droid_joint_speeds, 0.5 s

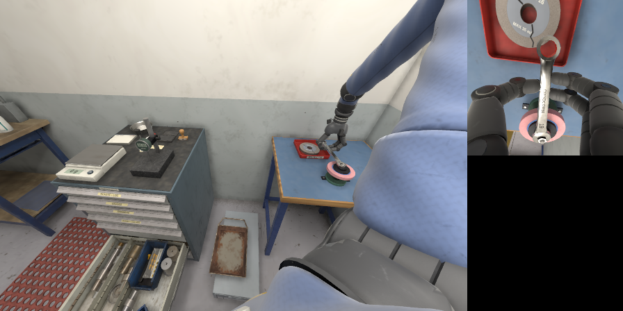R joints -22 136 -43 98 -17 34 -126, 461 -895 89, -3 0 -100, -51 -86 2, 13, tips 0 -18 157, 15 17 159, -15 17 160. Torso joints 652. Base. Head -32 38. Camera 127 -55 629, 67 -41 -63, -52 -85 0

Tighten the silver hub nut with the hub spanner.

[0.06, -0.06, -0.04, -0.06, -0.07, 0.04, 0.21, 1.00, 0.000, 0.000, 0.000, 0.000, 0.000, 0.000, 0.000, 0.000, 0.000, 0.000, 0.000, 0.000, 0.000, 0.00, 0.00]
